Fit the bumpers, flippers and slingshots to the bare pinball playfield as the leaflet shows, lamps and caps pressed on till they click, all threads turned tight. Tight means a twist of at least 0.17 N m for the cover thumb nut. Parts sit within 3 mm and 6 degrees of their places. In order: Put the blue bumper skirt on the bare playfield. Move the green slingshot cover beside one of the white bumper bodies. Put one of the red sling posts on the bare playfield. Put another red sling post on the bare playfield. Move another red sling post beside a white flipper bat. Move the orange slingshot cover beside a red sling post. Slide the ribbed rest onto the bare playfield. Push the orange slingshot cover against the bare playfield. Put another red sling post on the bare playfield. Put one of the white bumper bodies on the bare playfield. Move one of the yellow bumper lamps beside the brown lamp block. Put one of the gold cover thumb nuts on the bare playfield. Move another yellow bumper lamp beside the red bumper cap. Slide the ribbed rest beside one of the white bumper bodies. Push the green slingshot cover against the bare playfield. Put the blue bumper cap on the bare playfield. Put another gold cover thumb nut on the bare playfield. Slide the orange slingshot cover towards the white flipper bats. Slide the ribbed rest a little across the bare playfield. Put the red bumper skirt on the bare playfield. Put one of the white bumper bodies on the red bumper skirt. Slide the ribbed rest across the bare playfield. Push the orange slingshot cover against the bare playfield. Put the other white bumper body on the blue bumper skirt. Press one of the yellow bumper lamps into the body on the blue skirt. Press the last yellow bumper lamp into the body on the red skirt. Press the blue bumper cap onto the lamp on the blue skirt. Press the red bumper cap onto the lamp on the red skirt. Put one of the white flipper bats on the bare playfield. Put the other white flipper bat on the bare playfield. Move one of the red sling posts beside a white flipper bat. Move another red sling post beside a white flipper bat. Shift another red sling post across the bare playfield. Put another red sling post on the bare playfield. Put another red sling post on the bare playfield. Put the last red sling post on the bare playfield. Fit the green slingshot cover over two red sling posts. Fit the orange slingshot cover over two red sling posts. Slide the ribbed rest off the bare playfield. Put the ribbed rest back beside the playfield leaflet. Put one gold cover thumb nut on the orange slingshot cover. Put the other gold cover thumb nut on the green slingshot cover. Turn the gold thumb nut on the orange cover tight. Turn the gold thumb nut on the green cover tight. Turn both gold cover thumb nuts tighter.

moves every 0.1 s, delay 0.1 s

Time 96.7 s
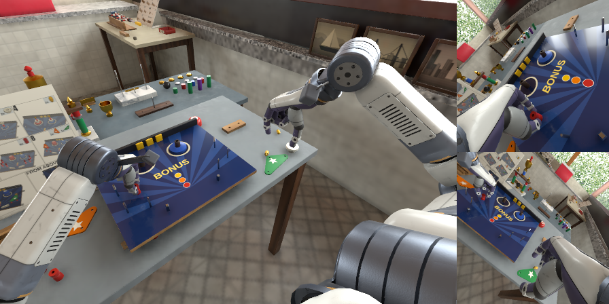C540 R533582363500600500430500572037t515511625i515583626m506543574r490540566l478539560e611576310 L438617353500600500515500401005t515467624i516440625m507455563r490457556l478458551e410599258 E461540

Lt500504500i499496500
Lt501506500i500493500m500500502r500501502l500501501
Lm500503504r500503503l501503503
Lt500503500i500496500m500501507r500502506l500501504
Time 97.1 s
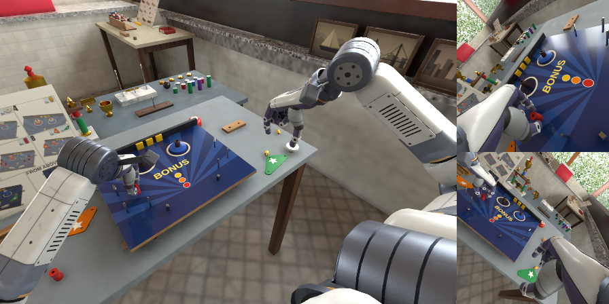C540 R533582363500600500430500572037t515511625i515583626m506543574r490540566l478539560e611576310 L438617353500600500515500401014t515473624i516433625m507457566r490459558l478460553e410599258 E461540

Lm500500504r500501504l500501503
Lm499499505l501501505
Lm499500505r500500502
L500496500l501501504
